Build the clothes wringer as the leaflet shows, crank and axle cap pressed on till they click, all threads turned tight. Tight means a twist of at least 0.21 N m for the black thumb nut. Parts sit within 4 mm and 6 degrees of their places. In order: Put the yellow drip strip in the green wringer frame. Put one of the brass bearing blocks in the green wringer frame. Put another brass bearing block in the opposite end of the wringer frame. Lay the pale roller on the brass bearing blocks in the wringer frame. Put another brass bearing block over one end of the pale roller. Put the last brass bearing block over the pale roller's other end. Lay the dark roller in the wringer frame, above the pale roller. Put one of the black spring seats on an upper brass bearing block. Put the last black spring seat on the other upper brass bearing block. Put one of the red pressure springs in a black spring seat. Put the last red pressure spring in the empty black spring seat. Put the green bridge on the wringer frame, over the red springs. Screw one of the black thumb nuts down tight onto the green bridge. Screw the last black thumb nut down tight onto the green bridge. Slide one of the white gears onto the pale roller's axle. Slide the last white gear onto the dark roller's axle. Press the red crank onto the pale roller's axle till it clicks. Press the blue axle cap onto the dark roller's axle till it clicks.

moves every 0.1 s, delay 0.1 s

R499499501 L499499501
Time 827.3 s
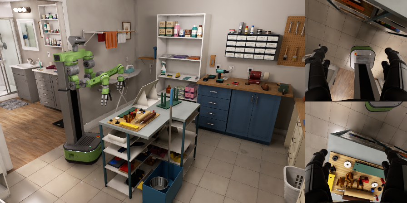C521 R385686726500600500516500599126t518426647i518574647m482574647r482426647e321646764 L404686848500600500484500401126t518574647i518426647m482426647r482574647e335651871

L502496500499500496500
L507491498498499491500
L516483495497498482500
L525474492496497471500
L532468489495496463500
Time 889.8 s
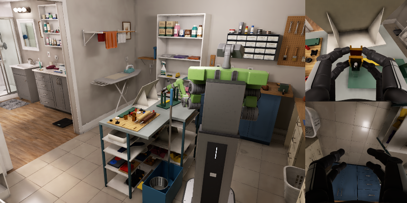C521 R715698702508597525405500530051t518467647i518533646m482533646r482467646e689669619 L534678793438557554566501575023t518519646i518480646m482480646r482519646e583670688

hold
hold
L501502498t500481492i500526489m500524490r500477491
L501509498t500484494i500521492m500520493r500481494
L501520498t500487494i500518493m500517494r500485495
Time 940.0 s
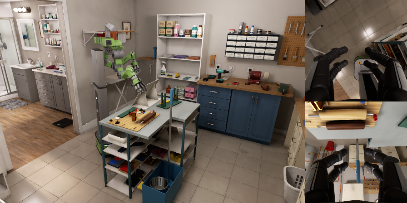C521 R479659731557576468549500587038t519473647i518527647m482527646r482472647e414637816 L442661983523597512547500412038t518527647i518473647m482472647r482527647e368636942

B485464500
B485464500
B489473500
hold
hold
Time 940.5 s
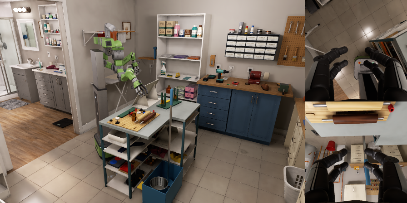C521 R481661711557576469549499587038t519473647i518527647m482527646r482472647e415637801 L444660963523596514547501412038t518527647i518473647m482472647r482527647e370636926

hold
hold
hold
hold
hold
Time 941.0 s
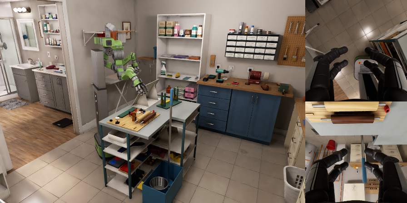C521 R481658717557576468549501587038t519473647i518527647m482527646r482472647e415637802 L444662969523597512547500412038t518527647i518473647m482472647r482527647e369636927

hold
hold
hold
R499498505500501500500 L499501505
R499504502502505501500t500495500i500505500m500505501r500496500
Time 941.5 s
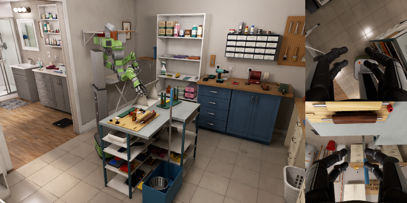C521 R481659715557576468549500587038t519473647i518527647m482527646r482472647e415637802 L444661968523597512547500412038t518527647i518473647m482472647r482527647e370636927

R498512499505511502500
R498523499510520504500m500504500
R497533501515528505500
R496537503518534504500
R495538503519536502500
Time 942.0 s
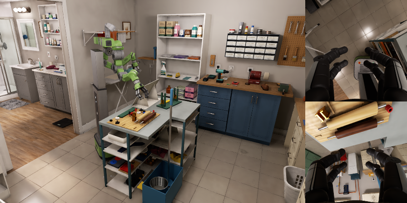C521 R480673715538586466579489561048t519468647i518532647m482532647r482468647e419637802 L444661967523597513547500412038t518527647i518473647m482472647r482527647e370635927

R495539503519536499500
R495540502519536497500
R494541502519537494500
R494540502518537492500
R493539502517535490500
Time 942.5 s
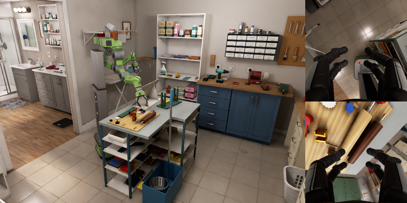C521 R477692717525594476597475501048t519468647i518532647m482532646r482468647e422636798 L444661967523597512547500412038t518527647i518473647m482472647r482527647e370635927

R494535502514532489500
R495527502510525491500 L498500501
R496517502506516494500
R497507501503508497500
hold
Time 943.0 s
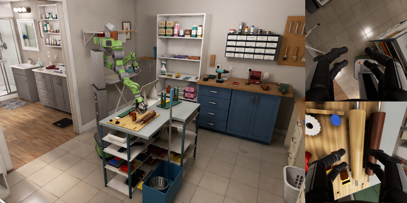C521 R475707717529594483582466455048t519468647i518532647m482532646r482468647e421638795 L444661967523597512547500412038t518527647i518473647m482472647r482527647e370635927

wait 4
R499499500
hold
hold
R499499500
hold
R499500500
R500503499
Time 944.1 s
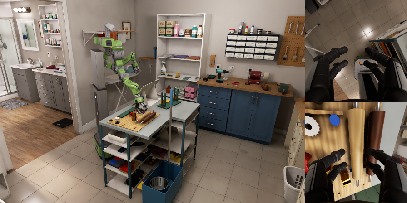C521 R476707717529594483582466454048t519468647i518532647m482532646r482468647e421638795 L444661967523597512547500412038t518527647i518473647m482472647r482527647e370635927

R502507497
R504514496
R506519495
R505520495
R504516497
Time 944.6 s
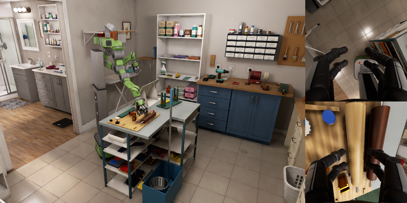C521 R478714715529594483582466454048t519468647i518532647m482532646r482468647e423638792 L444661967523597512547500412038t518527647i518473647m482472647r482527647e370635927

R502510499
R500505500
hold
Rt500503500i500496500m500497500r500504500
Rt500505500i500494500m500495500r500506500
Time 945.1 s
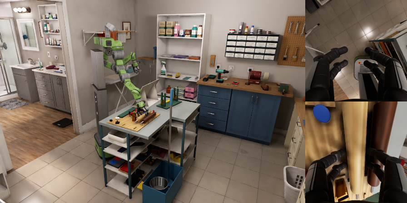C521 R479718714529594483582466454047t519469647i518532647m482531646r482469647e425639790 L444661967523597512547500412038t518527647i518473647m482472647r482527647e370635927

Rt500505500
Rt500505500i500494500m500495500r500506500
Rt500506498i500490497m500492498r500510497
Rt500519493i500472489m500473490r500528489
Rt500530487i500457478m500458480r500543478
Rt500533485i500453474m500454475r500546474
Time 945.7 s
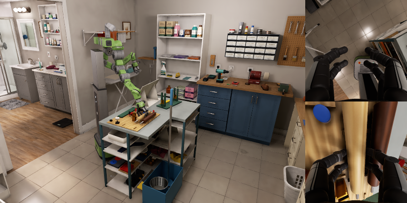C521 R479718714529594483582466454037t519474646i518527647m482527646r482474646e425639790 L444661967523597512547500412038t518527647i518473647m482472647r482527647e370635927

hold
R499497501m500455476r500545475
R499494501
R499486500
R500478501
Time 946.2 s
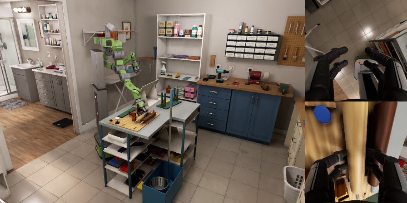C521 R479716714529594483582466454036t519475646i518527646m482526646r482475646e424638791 L444661967523597512547500412038t518527647i518473647m482472647r482527647e370635927

R501472506
R504468514
R510464526501501500500
R515465539501502501500
R519466548501503502500
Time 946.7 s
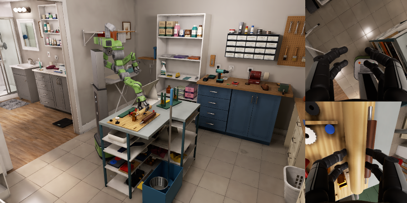C521 R483701724529594483581467452036t519475646i518527646m482526646r482475646e423636799 L444661967523597513547500412038t518527647i518473647m482472647r482527647e370635927

R522466552502503503500
R523466553502502502500
R524466552502502502500
R525467551502502502500
R526466550502503502500e509490514
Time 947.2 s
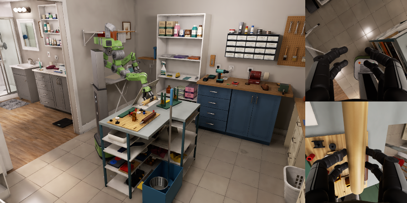C521 R495684750524596484580471448036t519475646i518526646m482526646r482475646e423631812 L444661967523597512547500412038t518527647i518473647m482472647r482527647e370635927

R528467550503503502500e512493511
R530467549503502502500e517496508 Le500499500
R533470549502502502500e521491507
R535475549502503502500e525488507
R538482550503503502500e529485507
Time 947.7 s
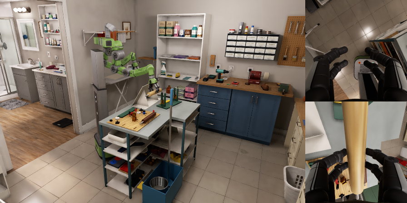C521 R511670775519597485579476443036t519475646i518527646m482526646r482475646e432627817 L444661967523597512548500412038t518527647i518473647m482472647r482527647e369635927

R540488549503502502500e531484508 Le500501500
R542492548502502502500
R544493547502503502500
R545494546502503502500
R546494545502503501500
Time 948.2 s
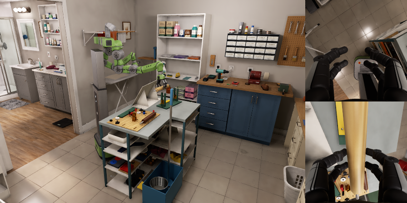C521 R533666800513598488577482438036t519475646i518527646m482526646r482475646e450618822 L444661967523597512547500412038t518527647i518473647m482472647r482527647e369635927

R544496542502502501500
R541497539502502501500e542485512 Le501499500
R531497529e533491510 Le501498500
R519497518501501500500
R508497508
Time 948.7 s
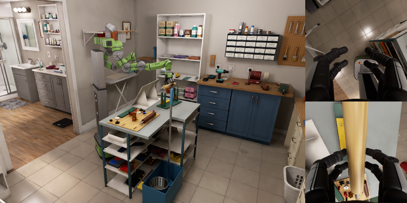C521 R552666817510599490575486435036t519475646i518527646m482526646r482475646e468610828 L445661967523597512547500412038t518527647i518473647m482472647r482527647e369635926

hold
hold
R498497500
R498498501500500499500
R499503501
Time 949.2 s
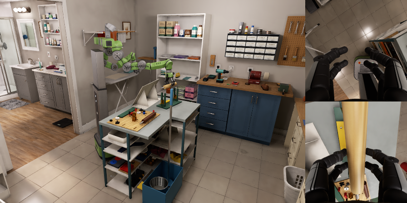C521 R553666818510599491575486435036t519475646i518527646m482526646r482475646e469610828 L444661967523597512547500412038t518527647i518473647m482472647r482527647e369635926

R498511500
R498525500
R498537500
R498545500
R498548500
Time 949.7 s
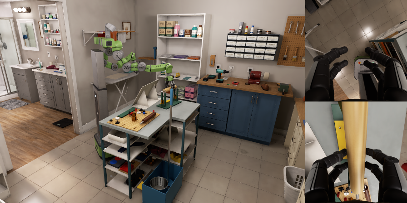C521 R553681818510599491575486435036t519475646i518527646m482526646r482475646e469616828 L444661967523597512547500412038t518527647i518473647m482472647r482527647e369635926

R498547501
R499542501
R499531501
R499519500
R498510501
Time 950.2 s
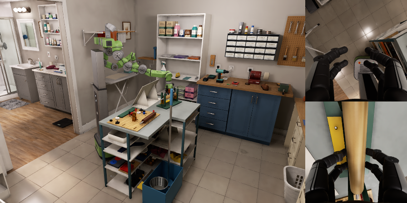C521 R553701818510599491575486435036t519475646i518527646m482526646r482475646e471622828 L444661967523597512547500412038t518527647i518473647m482472647r482527647e369635926

R498506500
R498502501
R498500500
R498499501
hold
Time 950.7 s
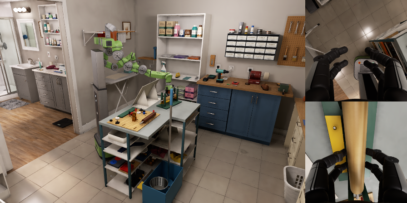C521 R553704818511599490575486435036t519475646i518526646m482526646r482475646e471623828 L444661967523597512547500412038t518527647i518473647m482472647r482527647e369635926

hold
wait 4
R497497500
hold
hold
R498497501
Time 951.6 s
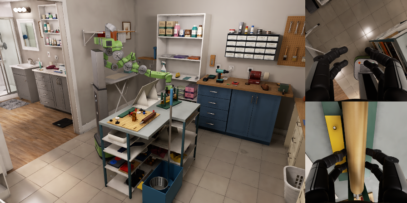C521 R553704818511599490575486435036t519475646i518527646m482526646r482475646e471623828 L444661967523597512547500412038t518527647i518473647m482472647r482527647e369635926

R498498501
R498501501
R498505500
R498508500
R498510500
R498508501
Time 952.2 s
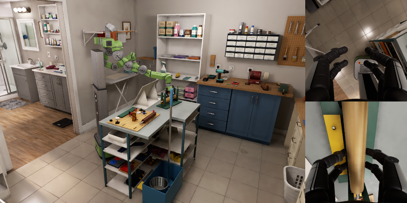C521 R553708818511599491575486435036t519475646i518527646m482526646r482475646e472624828 L444661967523597512547500412038t518527647i518473647m482472647r482527647e369635926

R499503501
hold
hold
hold
R498498500t500517495i500474491m500475491r500525492
Rt500499500i500499500m500499500r500501500
